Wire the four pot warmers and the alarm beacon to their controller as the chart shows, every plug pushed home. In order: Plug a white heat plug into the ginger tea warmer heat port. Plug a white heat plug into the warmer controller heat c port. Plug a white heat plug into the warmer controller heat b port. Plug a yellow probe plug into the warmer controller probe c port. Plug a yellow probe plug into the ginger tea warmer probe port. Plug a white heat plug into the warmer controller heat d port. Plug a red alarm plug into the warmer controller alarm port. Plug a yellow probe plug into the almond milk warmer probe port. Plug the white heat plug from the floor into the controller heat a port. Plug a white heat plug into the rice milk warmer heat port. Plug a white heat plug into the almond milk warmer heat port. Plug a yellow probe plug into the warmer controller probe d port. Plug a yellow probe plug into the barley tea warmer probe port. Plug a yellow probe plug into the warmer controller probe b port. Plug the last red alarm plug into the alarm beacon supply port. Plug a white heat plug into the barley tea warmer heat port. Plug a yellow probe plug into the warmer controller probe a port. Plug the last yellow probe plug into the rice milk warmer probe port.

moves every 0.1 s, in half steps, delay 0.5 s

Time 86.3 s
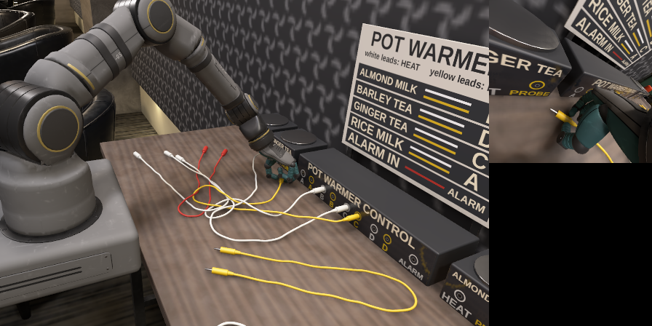C527 R526620468504599510593500463008t515525590i515554592m505536560e454522432

hold
Rt500504500i501495500
Ri500495500
Rt500498499i500498499
Rt500500498i500497498m500500499
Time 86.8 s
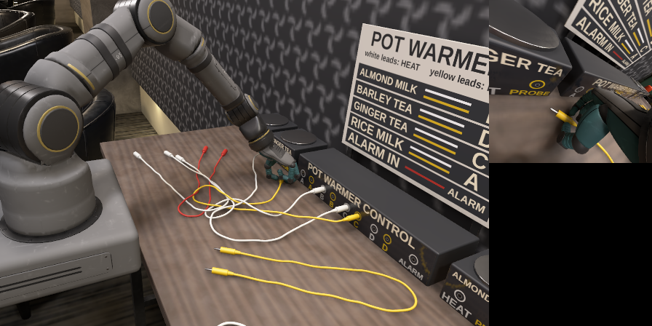C527 R526621468504599510593500463008t515525590i515554592m505536562e454522433

Rt501503497i501496496m500500497
Rt501505497i501496497
Rt501506498i501495498m500500497
Rt500505499m500500497
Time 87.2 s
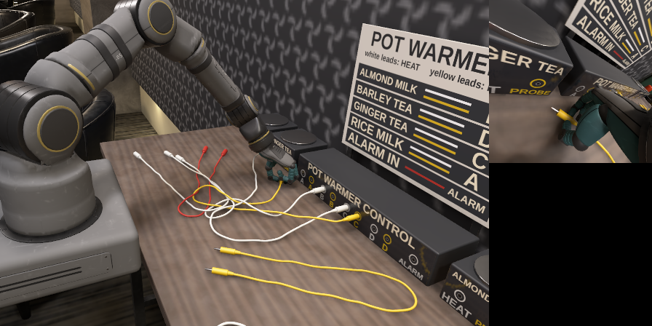C527 R526621468504599510593500463002t515528591i515549592m505536562e454522433

hold
Rt500505498i501495498m500500497
hold
Rt501506498i501494498m500500497
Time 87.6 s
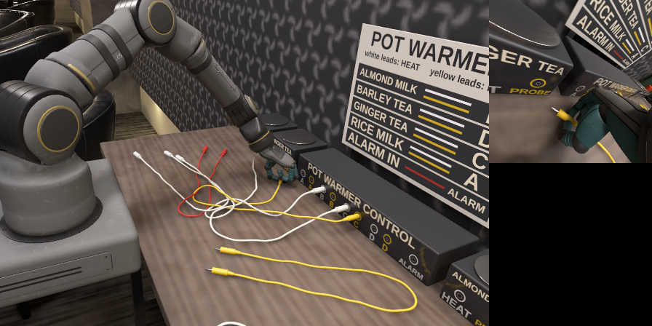C527 R526621468504599510593500463001t515528589i516548590m505536559e454523433

hold
hold
Rm500501499
hold
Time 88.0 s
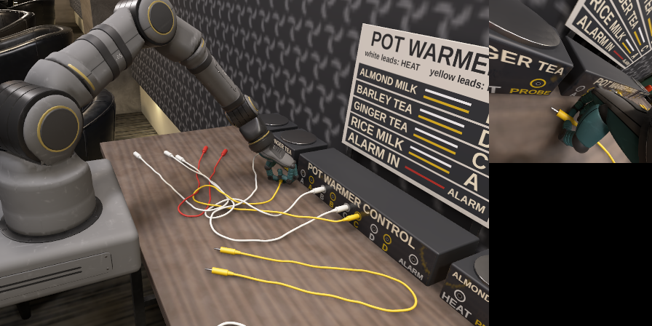C527 R526621468504599510593500463001t515529590i516547591m505536556e454523433

hold
R501492498t501507497i501493496
R501482498t501513494i502488493e500486491
R496462498t502516491i503485490e496472485
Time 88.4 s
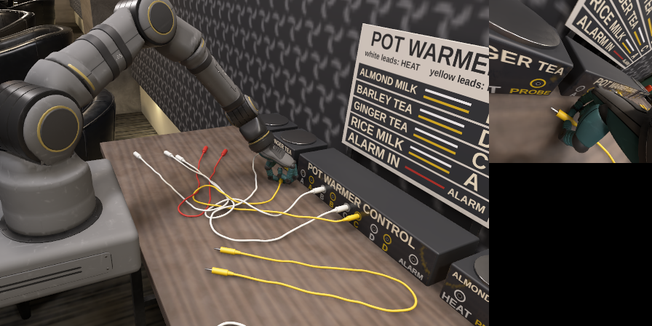C527 R526621468504599510593500463001t515529590i516547592m505537553e454523433

R488444497500502500500e490460480
R467426495500518500500t502516491i503485490e474452481
R441420494500536500500e460452485
R416432499500550500500e452462494
R403452504500556500500e454478502
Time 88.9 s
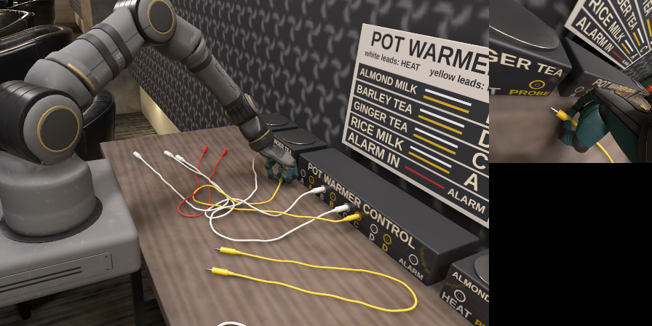C527 R526618468504599510593500463000t515530590i516547591m505537553e454520431

R393476510497558501500
R390494516497558501500
R394518517499554502500
R407536517499550502500
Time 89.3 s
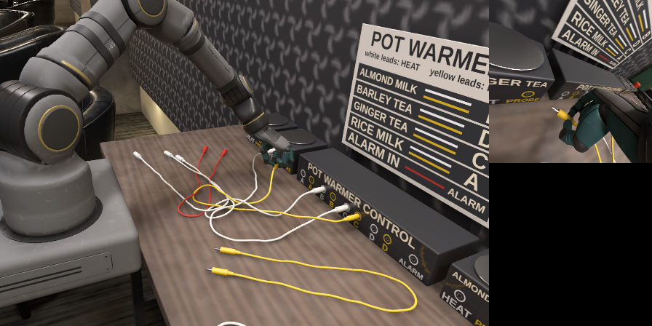C527 R516605467506599510585500447000t514530590i516547591m505537553e447511428

R437544512499536502500
R466538506499524502500
R488524501500512500500
hold
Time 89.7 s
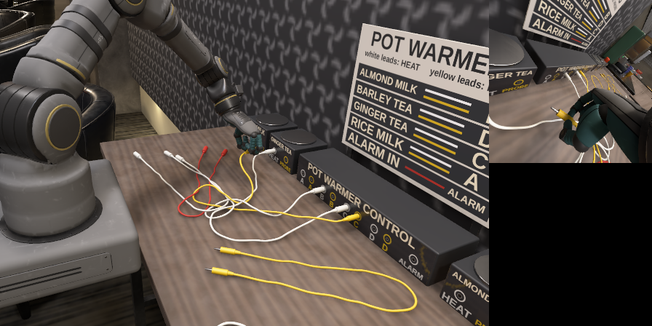C527 R497603470509599507560500420000t514530590i516547591m505537553e440512431

R500502500
hold
hold
hold
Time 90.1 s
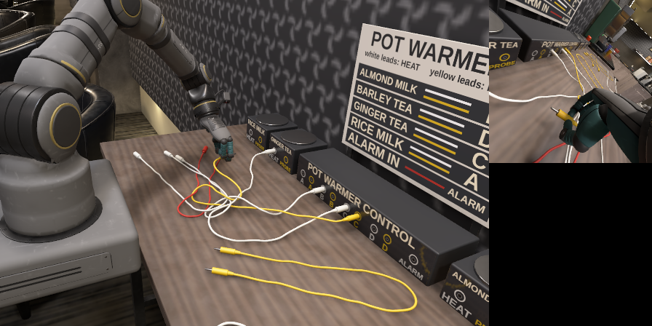C527 R488610471510599505545500411000t514530590i516547591m505537553e439517436

hold
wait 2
B504499500
B516495501
B531490502
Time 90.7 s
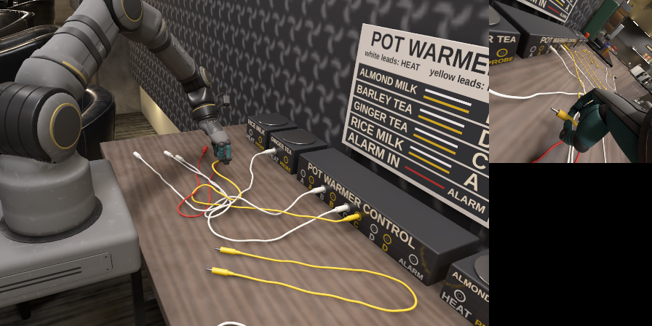C527 R488610472510599505544500410000t514530590i516547591m505537553e439518436

Rt504516491 B540487502
B540487502
B531490502
B516495501
hold
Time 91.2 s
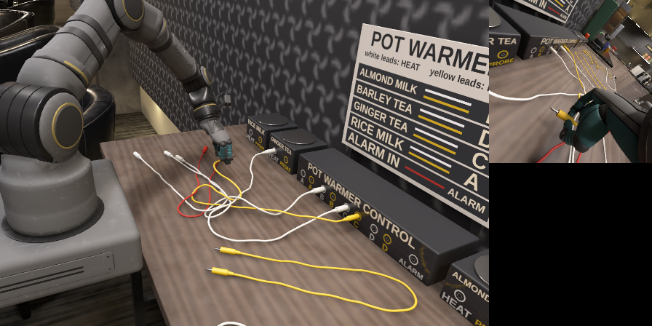C527 R494610473510599505545500411000t514530590i516547591m505537553e446518437

hold
hold
hold
hold
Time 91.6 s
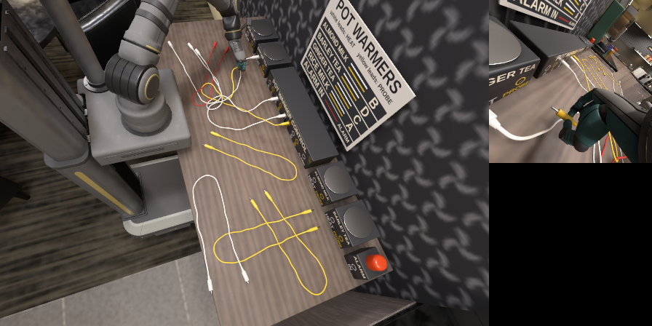C564 R526680440510599503534500406000t515530590i516547591m505537553e472587410

hold
R515506501500502500500
R528514503500506500500
R546520507500512500500
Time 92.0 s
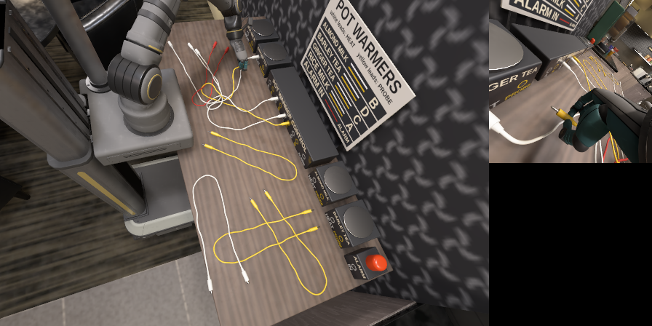C564 R525679440510599503534500406000t515530590i516547591m505537553e472587410

R555520513503516499500
R555516513503516499500
R547510510
R533504507500506500500
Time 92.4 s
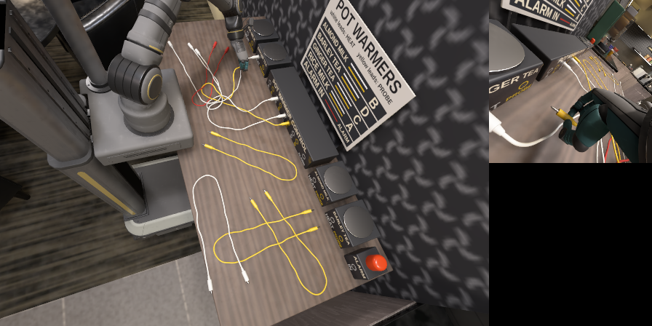C564 R527680440510599503532500405000t515530590i516547591m505537553e473589411

R521500505
R516498503
R511498504
R509500503
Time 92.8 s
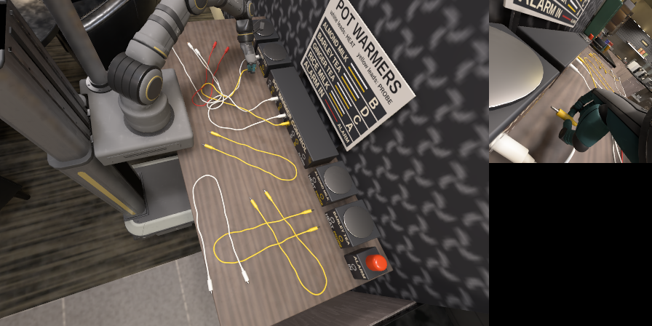C564 R537684443511599503523500403000t515530590i516547591m505537553e479599413

R508500503
hold
Rt503515492i503484489
hold
